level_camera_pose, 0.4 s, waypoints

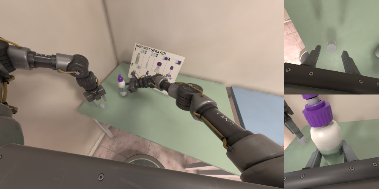R -155 527 507, -93 37 7, 7 0 100, 50. L -285 533 373, 0 100 0, 76 0 65, 57. Base. Camera 599, 0 77 64, 100 0 0
R461632377407537507507500600050 L429633343500600500576500565057 B500500500

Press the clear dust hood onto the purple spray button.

R461632377407537507507500600040 L429640343500600500576500565046
